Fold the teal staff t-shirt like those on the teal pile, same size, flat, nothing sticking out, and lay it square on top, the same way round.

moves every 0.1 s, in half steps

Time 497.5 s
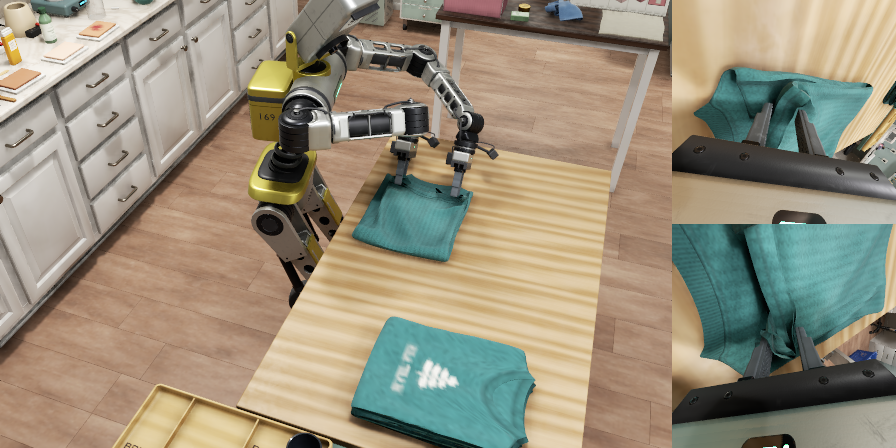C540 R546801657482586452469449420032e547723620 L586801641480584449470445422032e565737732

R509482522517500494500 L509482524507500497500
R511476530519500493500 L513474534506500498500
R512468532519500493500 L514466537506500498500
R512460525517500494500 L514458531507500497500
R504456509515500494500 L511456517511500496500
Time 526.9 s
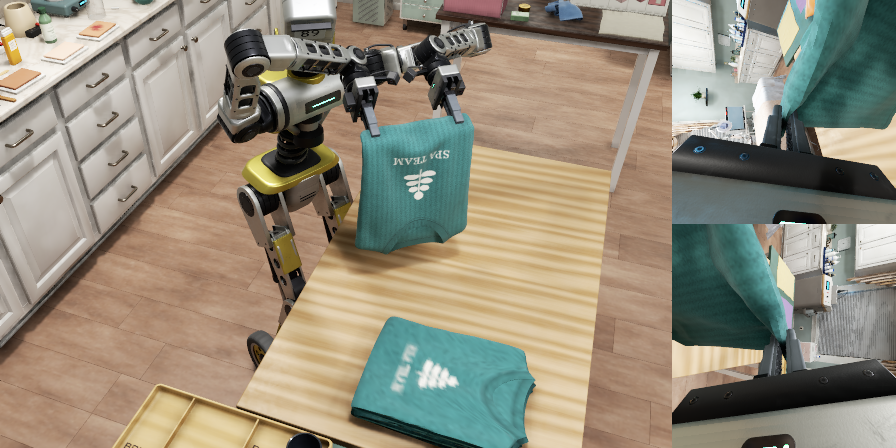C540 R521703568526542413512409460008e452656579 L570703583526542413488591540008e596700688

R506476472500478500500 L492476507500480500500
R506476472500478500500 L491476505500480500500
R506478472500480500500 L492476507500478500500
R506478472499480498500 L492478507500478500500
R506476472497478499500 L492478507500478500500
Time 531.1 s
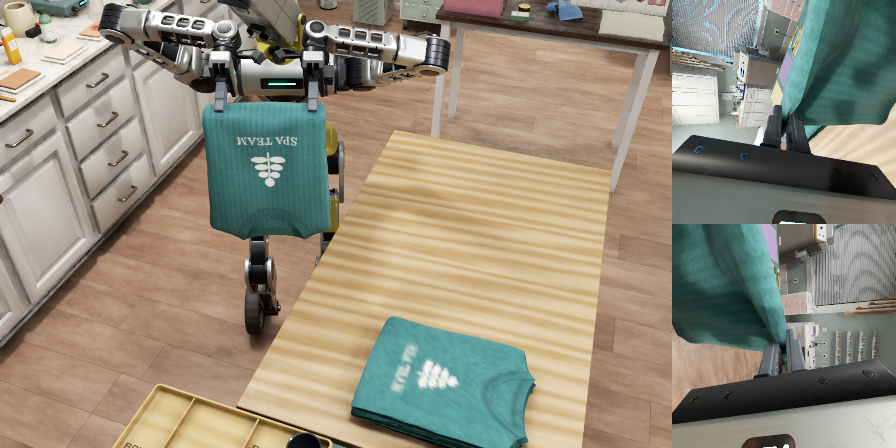C540 R430691579496542409498409458008e363667650 L482691576495542409502591542008e556682626

B477501432
B479501437
B481501444
R502500499 L502500499 B484501451
B487501460
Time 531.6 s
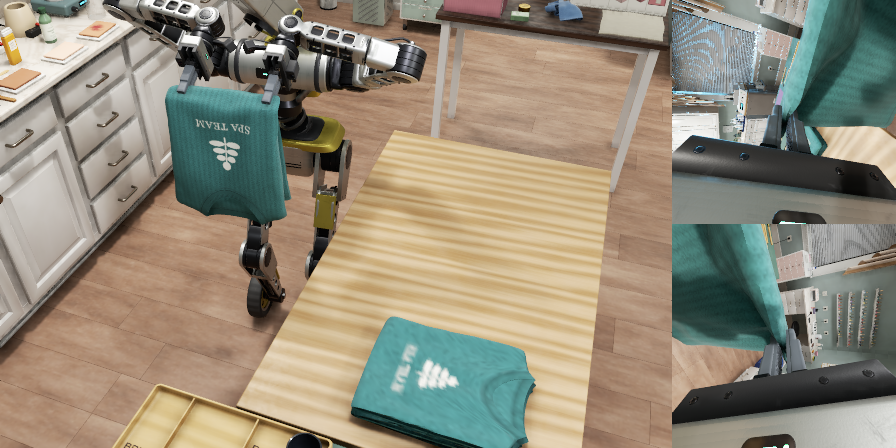C540 R407691600475542413489409459008e358667684 L457691585475542413511591540008e540682617

R501500497 B489500468
R501500497 L502502499 B492500478
B496500487
R504500499 L504500499499498498500 B500500496
R503500497 B506500500
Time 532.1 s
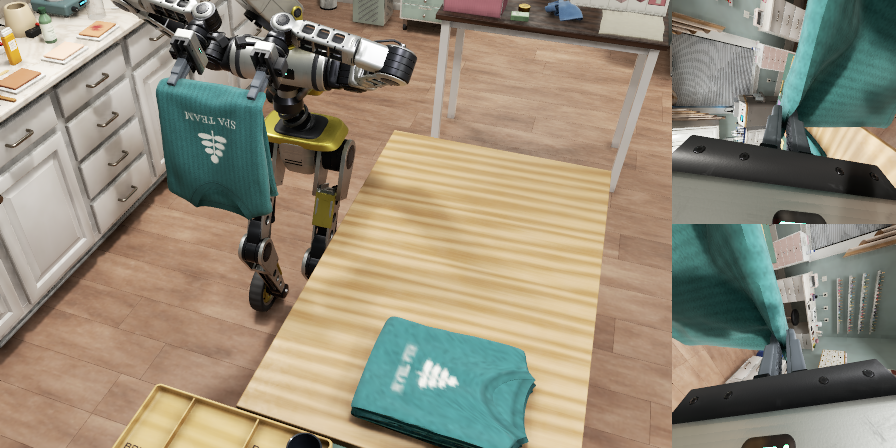C540 R401691607469542415486409460008e358667695 L450691589469542415514591540008e535682615

L499500498500500500500 B513500500
B522500500
B530500500
B537500499
L499500498 B543500499
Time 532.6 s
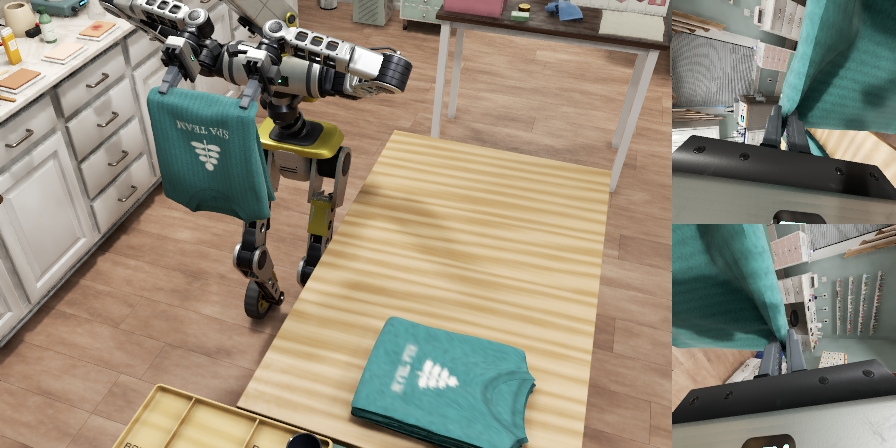C540 R397691595469542415486409460008e354667682 L446691577469542415514591540008e530682603

B549500499
B555500499
B560500499
B564500500
B567500500
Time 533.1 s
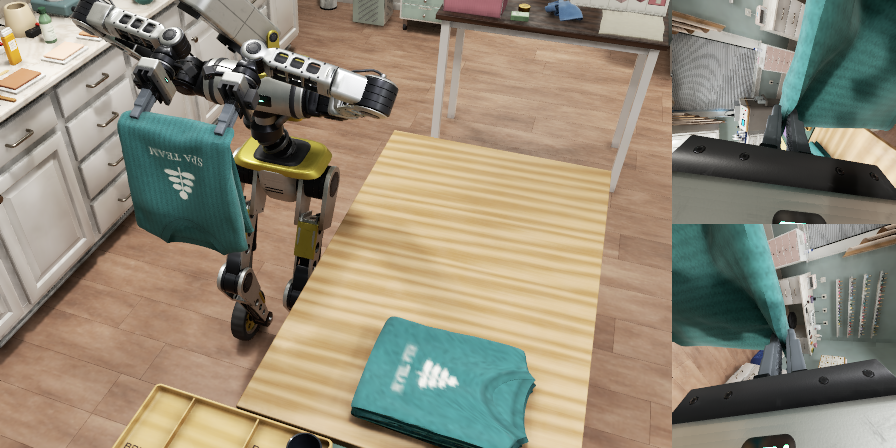C540 R386691567468542415486409460008e344667654 L435691548469542415514591540008e520682574

B569500499
B571500499
B571500499
B571499499
B570499499
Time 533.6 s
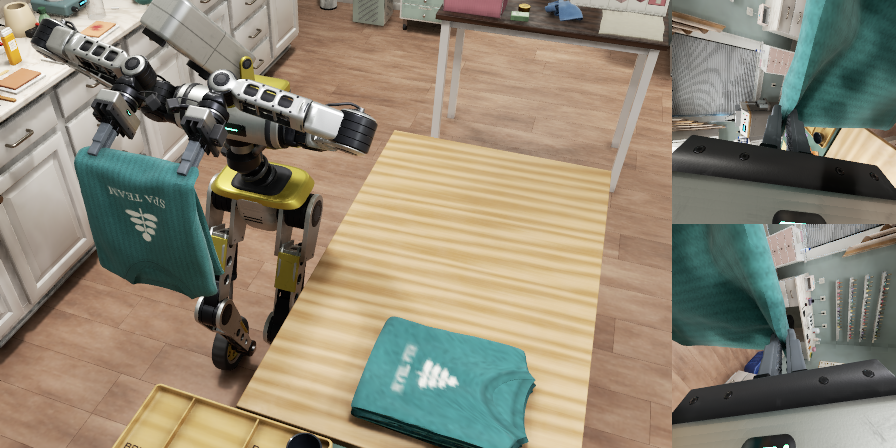C540 R372691531468542415485409460008e331667618 L422691512469542415515591540008e506682538

B568500499
B564500499
B560500499
B556500499
B551500500
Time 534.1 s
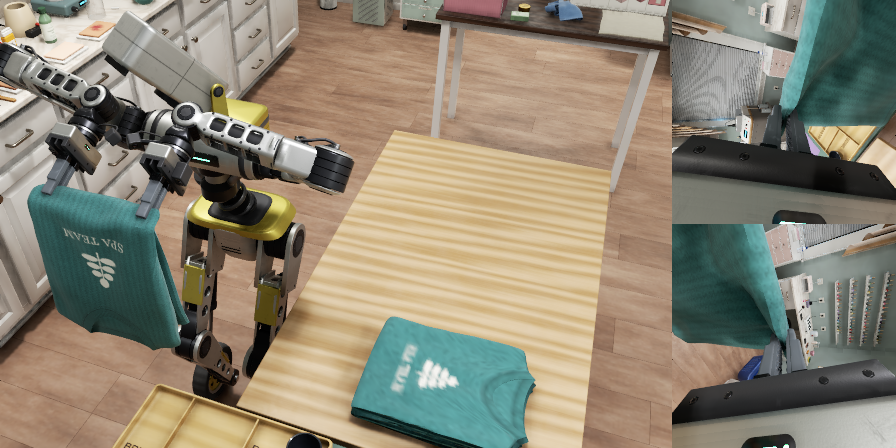C540 R360691499468542415485409460008e319667587 L409691480468542415515591540008e494682506

B545500500
B538500500
B530500499
B523500499
B515500500
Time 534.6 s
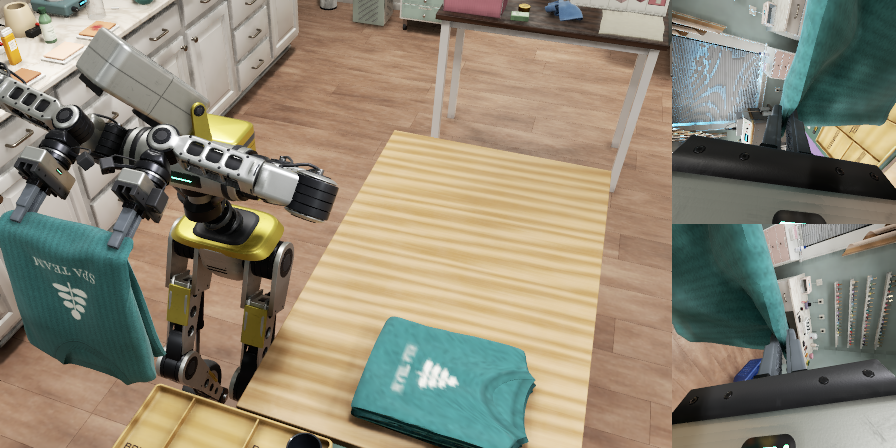C540 R353691480468542415485409460008e312667569 L402691462468542415515591540008e487682488

B507500500
hold
hold
hold
hold
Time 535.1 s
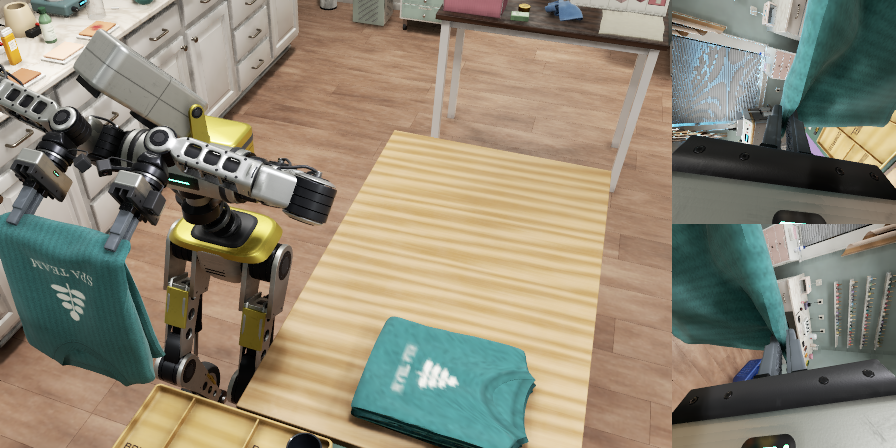C540 R353691479468542415485409460008e311667567 L402691461468542415515591539008e487682486

hold
hold
hold
hold
hold
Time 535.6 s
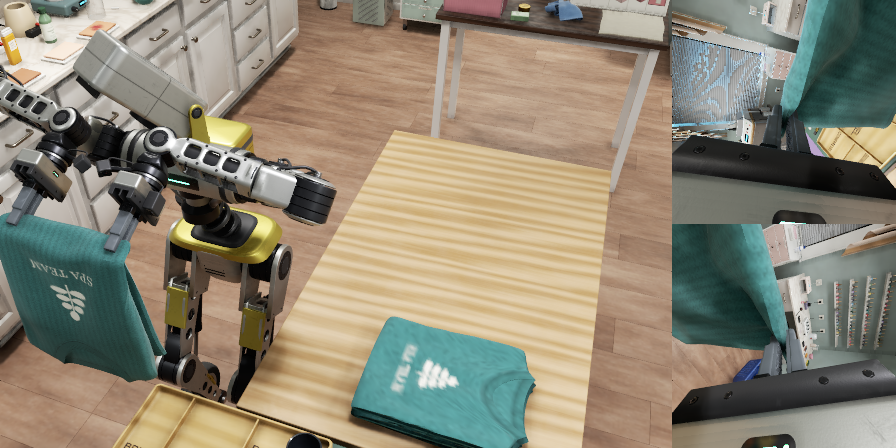C540 R353691479468542415485409460008e311667567 L402691461468542415515591539008e487682486

hold
hold
hold
hold
hold
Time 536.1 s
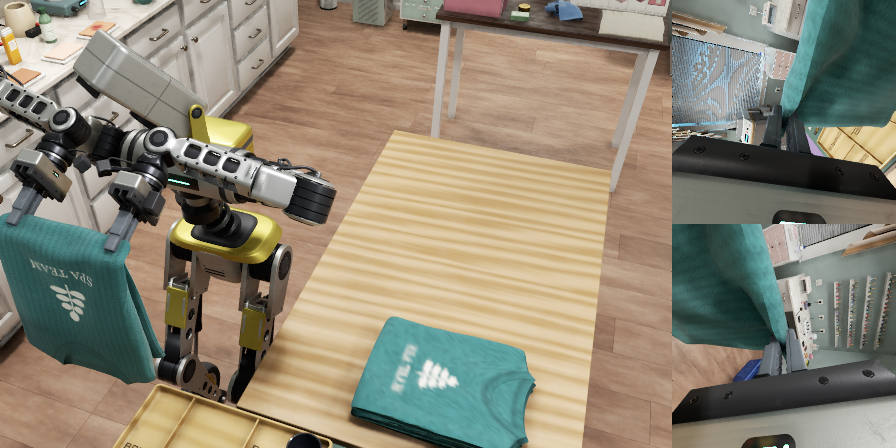C540 R353691479468542415485409460008e311667567 L402691461468542415515591539008e487682486

hold
hold
hold
hold
hold
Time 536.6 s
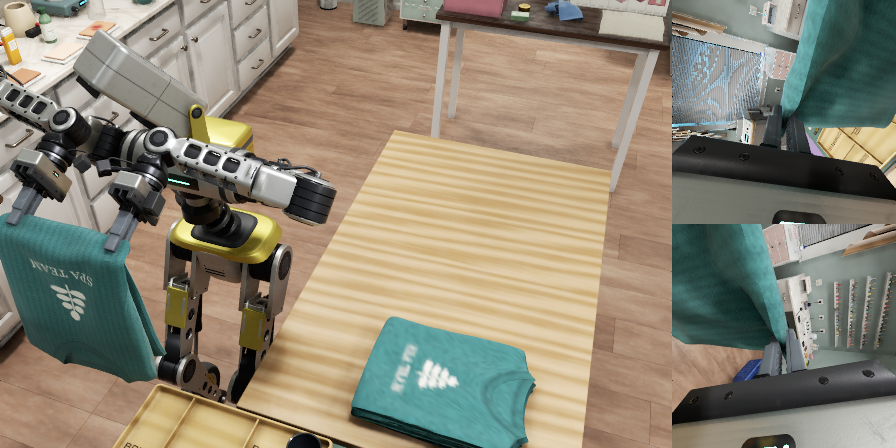C540 R353691479468542415485409460008e311667567 L402691461468542415515591539008e487682486

hold
hold
hold
hold
B500500503
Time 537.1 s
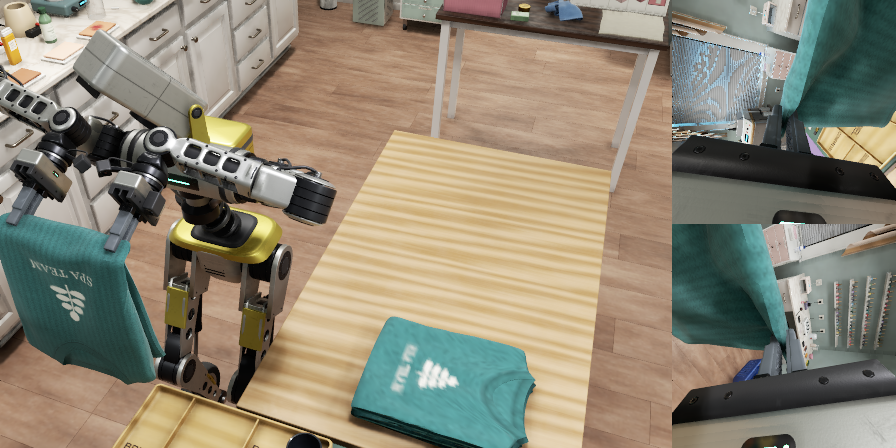C540 R353691479468542415485409460008e311667567 L402691461468542415515591539008e487682486

B502500509
B504500516
B505500523
B506500529
R502500499 L503500501 B508500536
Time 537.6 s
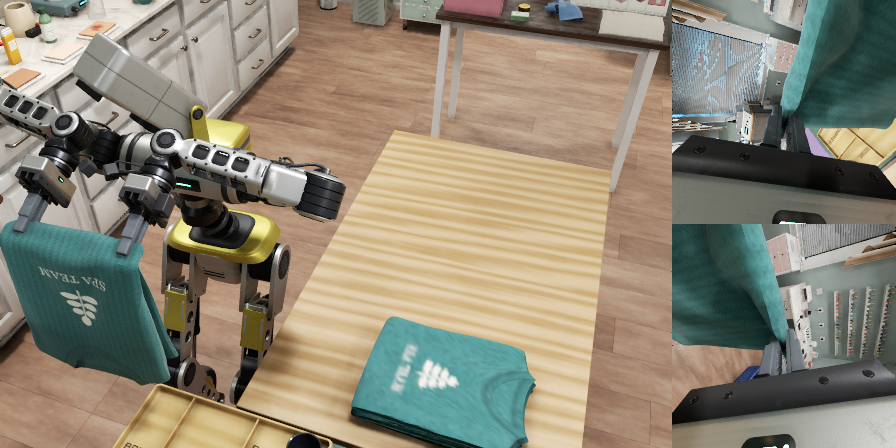C540 R359691473473542413488409459008e312667558 L409691458474542413512591540008e492682489

R502500499 B510501542
B511501548
B512501554
B513500559
B514500564
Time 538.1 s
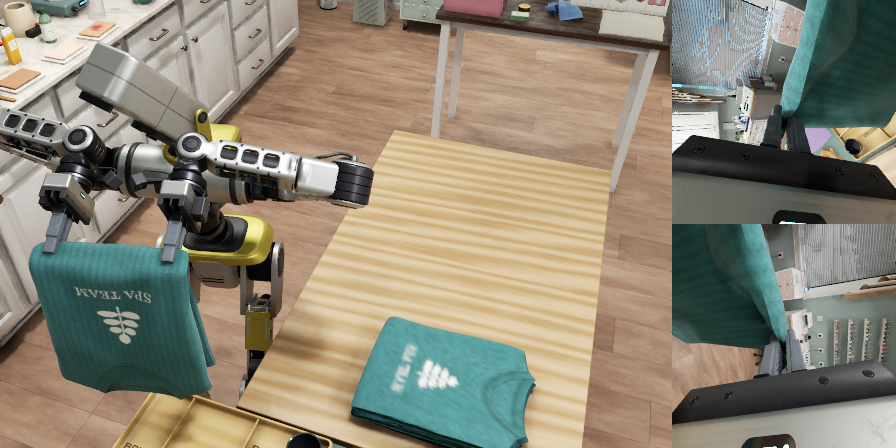C540 R378691458490542410496409458008e316667532 L430691453491542410504591542008e506682499

R502500499 L502500499 B515501568
B517501572
B517501576
B518501579
B518502581
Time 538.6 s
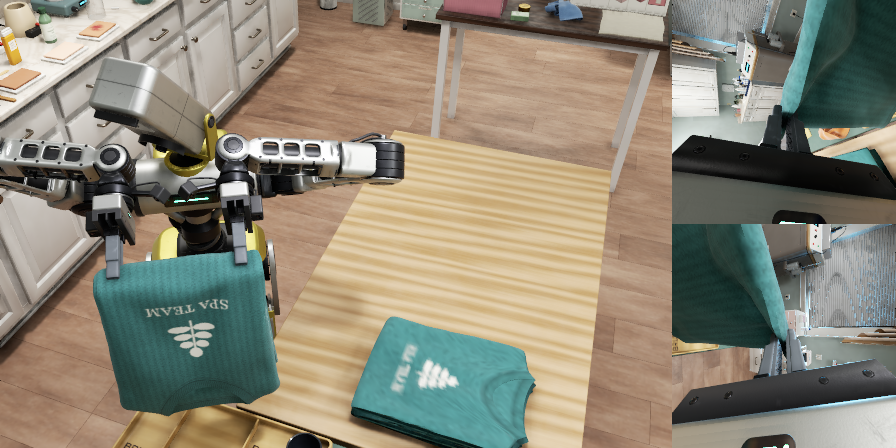C540 R411691443515542411507409458008e331667497 L462691452516542411493591542008e523682517

B519502582
L502500499500498500500 B519502584
B519501585
R500500500500498500500 B519501585
B519501584
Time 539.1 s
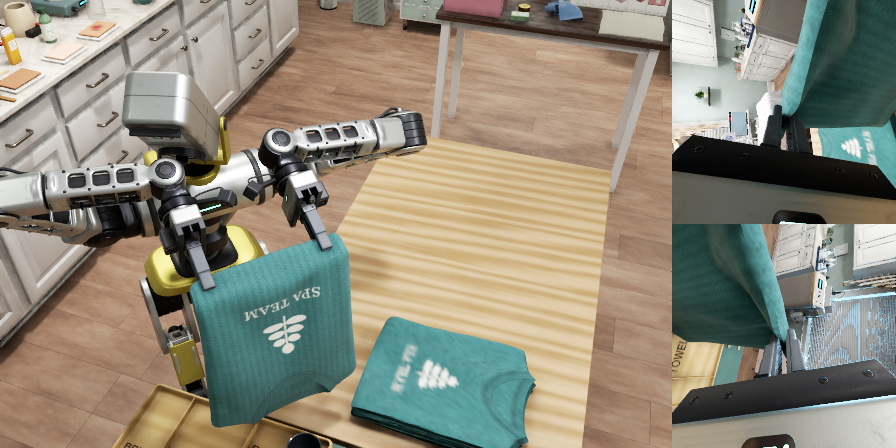C540 R452691437543543420520409462008e358667464 L498691462544542421480591537008e534682543

B519502583
B518502582
B517501579
B517501577
R498498501 B517501574
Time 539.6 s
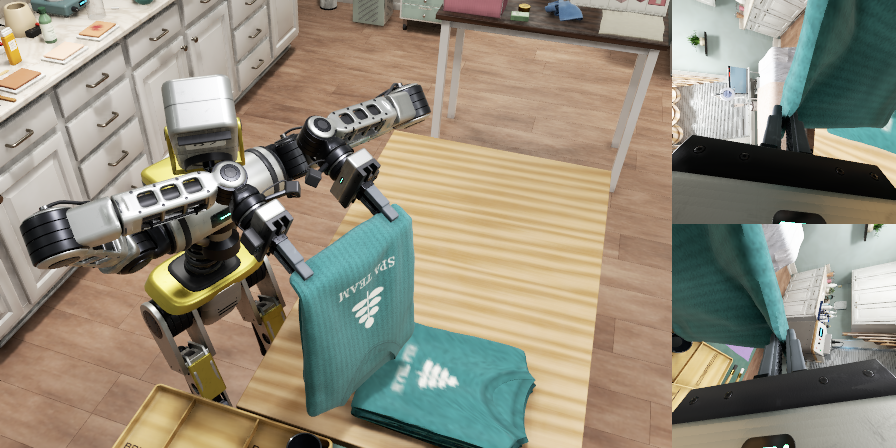C540 R490691445565543437530410470008e393667442 L527691482566542437470591529008e538682570

B516501570
B515501565
L496498501 B514501561
B512501556
R499500498 B511500550
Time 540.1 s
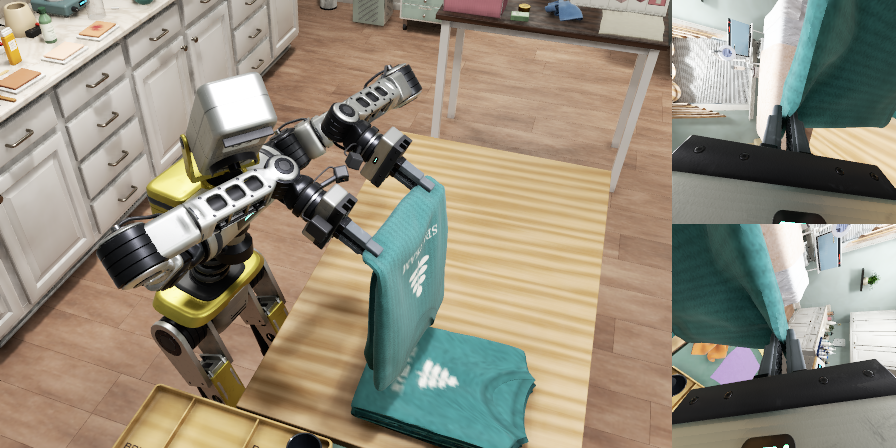C540 R519691459578543454537410479007e425667432 L545691504579542455464591521008e534682592

B510500544
R497500499 L499500498 B509500539
B507501533
B506500526
B504500518
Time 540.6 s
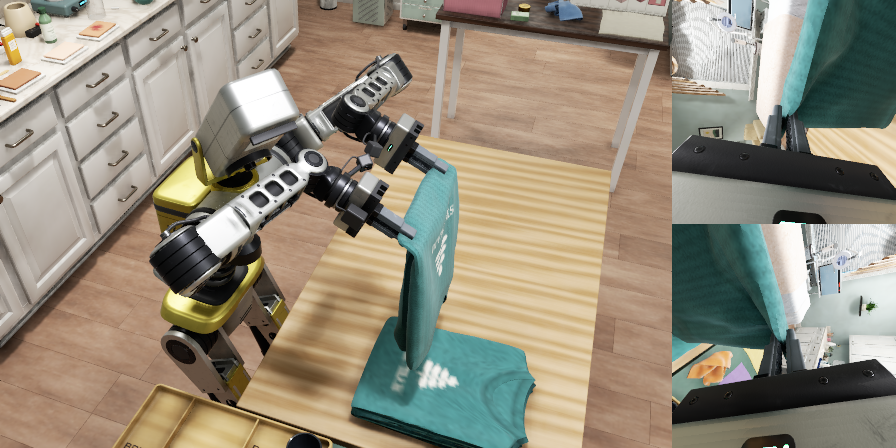C540 R533691469584543466539410484007e444667430 L553691518584542466461591516008e530682603

L499498496 B503500511
R497500497 B501500505
hold
R499498498
R500498500 L500500500
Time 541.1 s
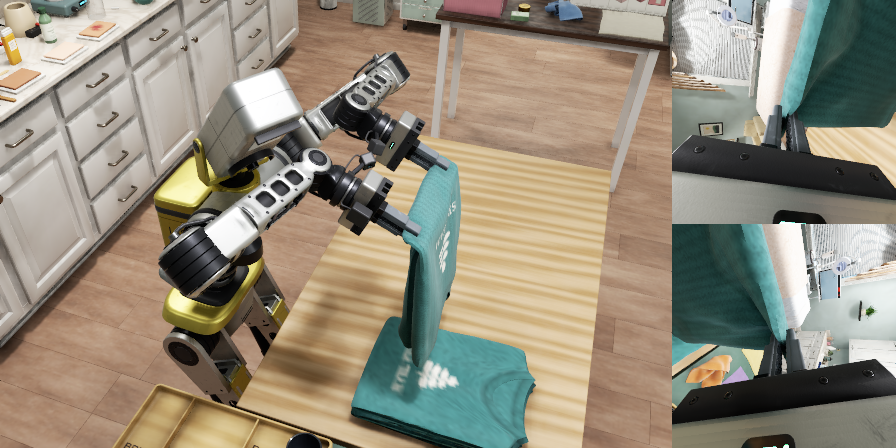C540 R535691471584542467540409485007e446667430 L553691520585542468461591515008e529682604

hold
hold
hold
hold
hold
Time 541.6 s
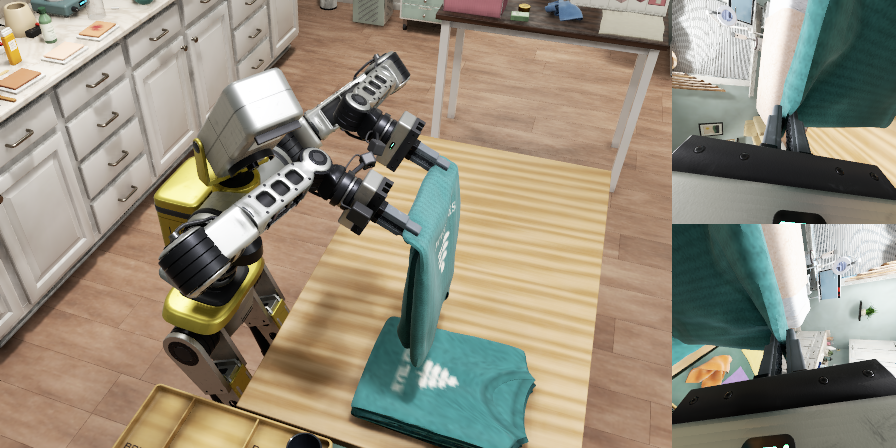C540 R535691471584542467540409485007e446667430 L554691520585542468461591515008e529682604

hold
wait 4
R510500488 L510500488
R523502472 L522500472
R536504454 L535504457
R542504447 L545504449
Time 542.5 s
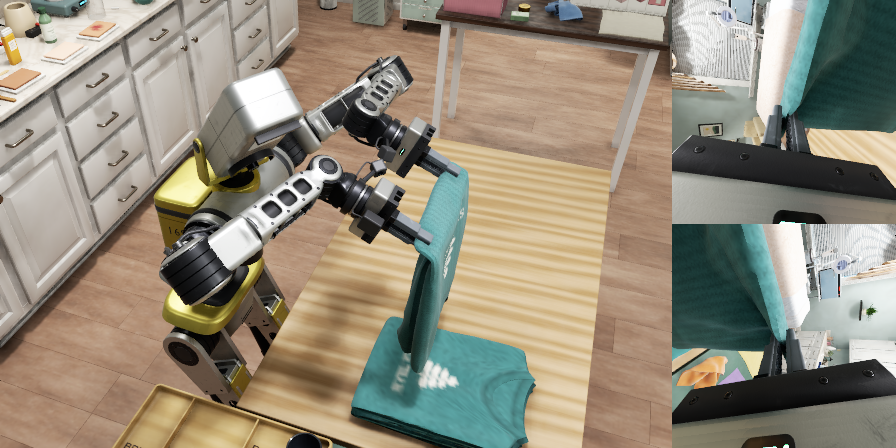C540 R540691464584543467540410485007e447670428 L559691513585542468460591515008e531682600

R546504448 L548506445
R549506449 L546506448
R552506450e512516491 L550506451
R552506452e513512495 L550506453
R552508457 L552508457
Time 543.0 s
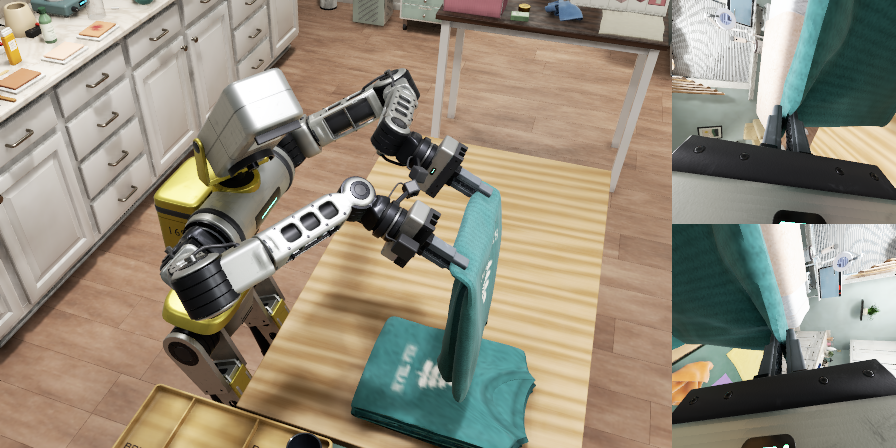C540 R554693450584543467540410485007e450675424 L573693499585542468460591515008e534684588

R553508458 L554508458
R556510461 L556508461
R559510464 L557508465
R562508466 L562510466498502501500
R564508465 L565510464
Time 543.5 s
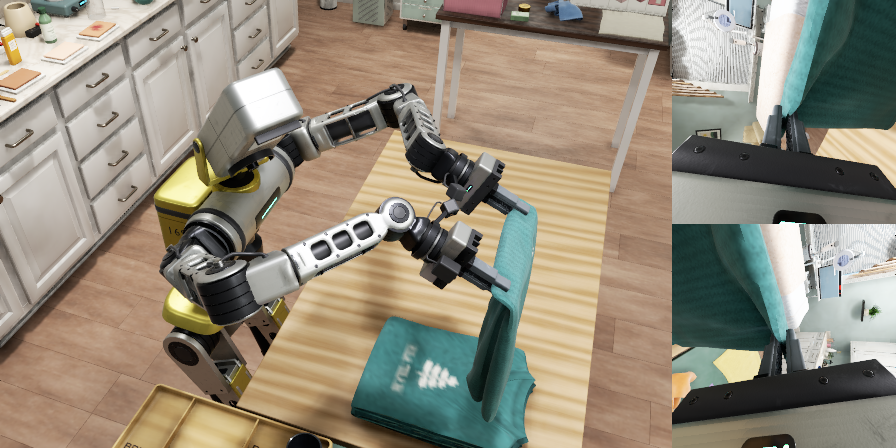C540 R570696440584543467540410485007e459679425 L589696489584543468460590515008e535688578

R566510466e541510517 L568510465
R566512466e542512520 L566510466499500498500
R565514469e545516521 L565514469
R561518470 L561516470
R556520474 L556520474
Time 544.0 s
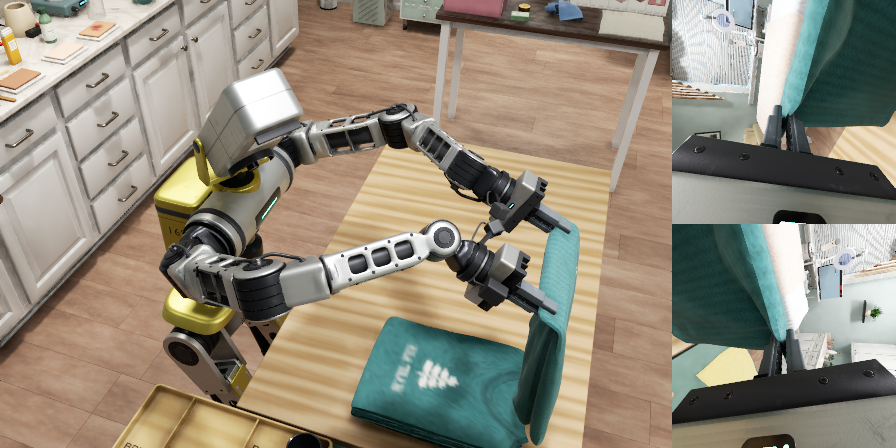C540 R588700431584543467540410485007e471683431 L607700480585543468460590515008e535693565

R550524481 L550524479
R541536484 L540538482
R532548488 L533548485
R522546491 L522546491
R513536495 L513536495
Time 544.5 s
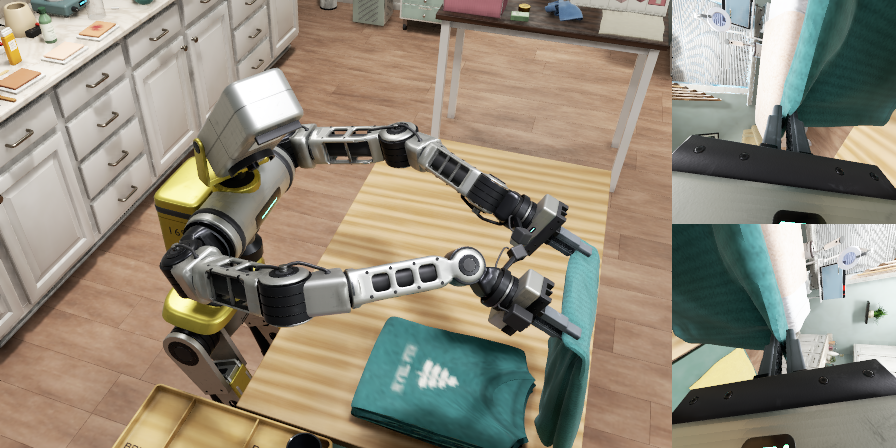C540 R597710427584543467540410485007e479690434 L616710477585542468460591515008e534700556

R506518498 L506518498
R500506500
hold
hold
R500498500
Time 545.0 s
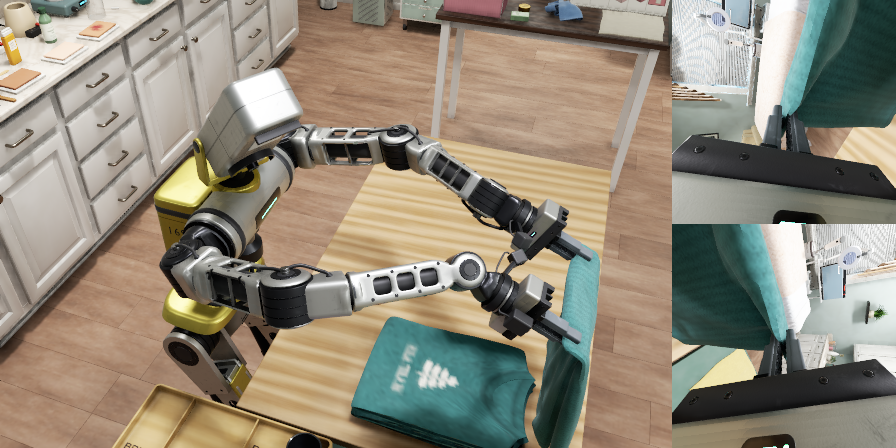C540 R597712427584542467540409485007e480692434 L616712476585542468461591515008e535701556

hold
hold
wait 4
R493512503 L493512503501500502500
R485524506501500502500 L485524506
R478536509501500504500 L476538509501500504500
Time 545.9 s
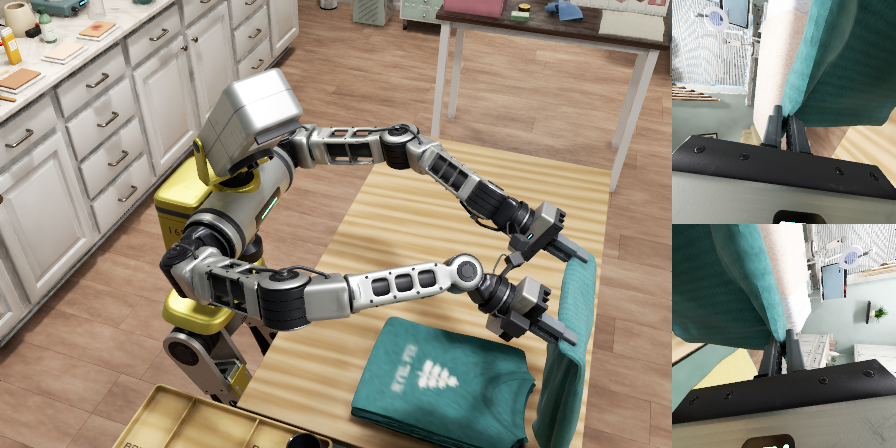C540 R596715428584543468540410484007e479692433 L615715477584543468460590515008e536702558

R469544510501500504500 L470544511501500504500
R466548511501500504500 L466546513501500504500
R464546512502500506500 L466546513502500506500
R463542514502500506500e481498484 L465544514502500506500
R462540517502500506500 L463540516502500506500
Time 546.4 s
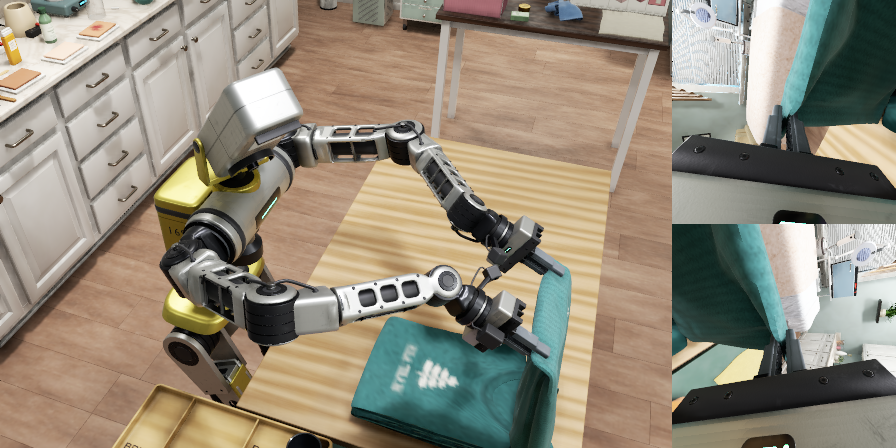C540 R587727431582547468544412483007e473693427 L606727480582547468456588517008e539705566

R459538516503500507500 L460538518501500508500
R459538516501498508500 L457538517504500509500
R457536517501500508500 L456536515503500507500
R455536517504500509500 L455534517503498507500
R453534518504500509500 L454534520503498507500
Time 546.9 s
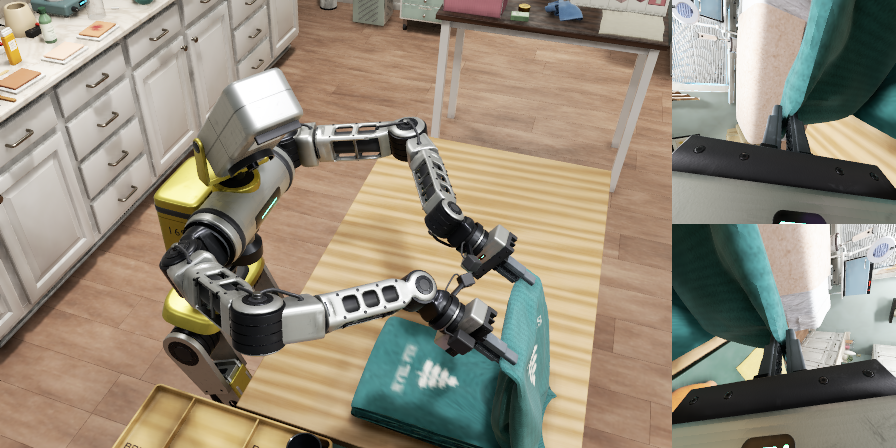C540 R576737436579553470549415481007e468694422 L594736485579553470451585519008e541707573

R453534518503500507500 L453534518503500507500
R455534517503500507500 L455536517504500509500e502500516
R455536517503500507500 L455536517504500509500
R455536517503500507500e483502489 L455534517503500507500
R455538517503500507500e486502492 L457538517503500507500
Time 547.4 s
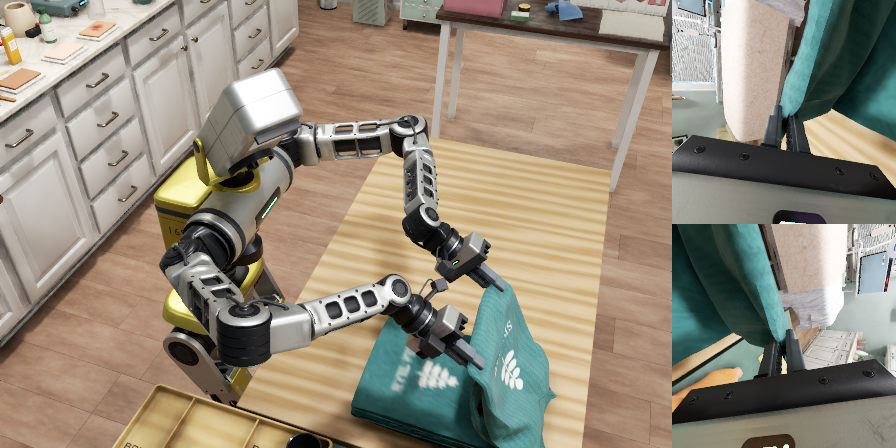C540 R563746441576559471555419479007e463696418 L582746489575559471445581521008e541708578

R459538516503500507500 L460540518503500507500
R459540516504500509500 L459540516503500507500
R459540516504500509500 L459538516503500507500
R459540516503500507500 L459540516504500509500
R461540515503500507500 L459542516504500509500
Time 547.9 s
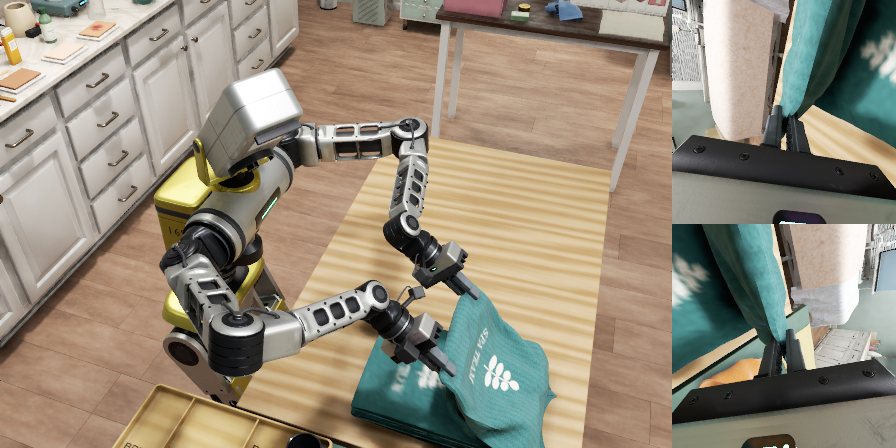C540 R552757445571565473560424477007e460699416 L571757494571565472439576523008e542712580

R461542515503500507500 L461542515503500507500
R459542516503500507500 L461542515503500507500
R459542516504500509500e497508497 L459542516503500507500
R461542515504500509500e499508498 L459540516503500507500
R461540515503500507500e499512496 L459540516504498509500
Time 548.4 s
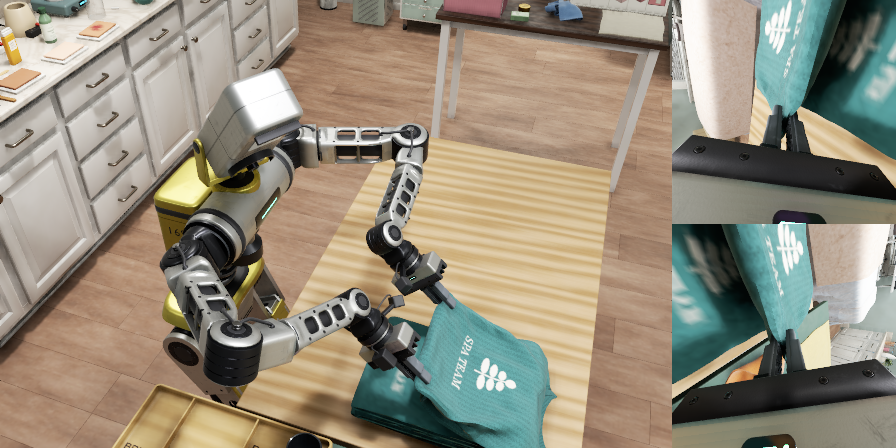C540 R541768449566570475566429475007e458702414 L560768498566570474435571525008e542717581

R459540516503500507500 L459540516504498509500
R457540517503500507500 L457540517505500507500
R457540517504500509500 L459538516503500507500
R457538517504500509500 L456538515503500507500
R457538517503500507500 L457538517504500509500
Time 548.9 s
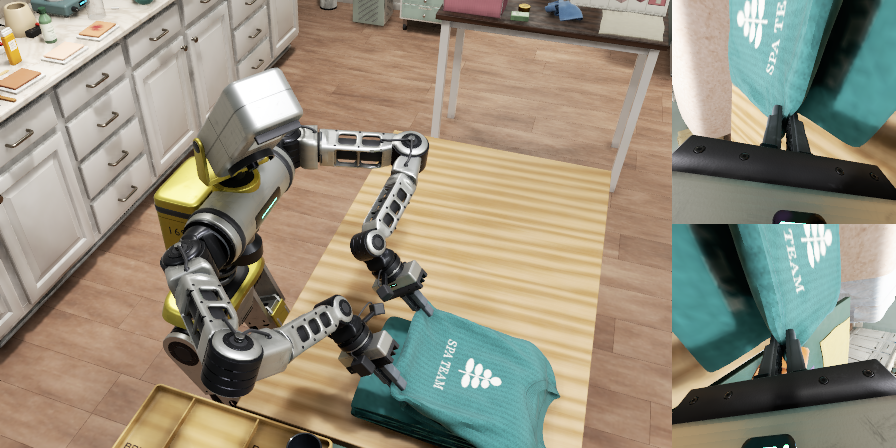C540 R529779453561576477571435473007e458707413 L548778502562575477430566527008e542722580

R457536517503500507500 L457536517504500509500
R466528513503500507500e496522495 L466528513503500507500
R476518509e494526496 L476520509
R489510504 L489510504
R496504501501500502500 L496504501
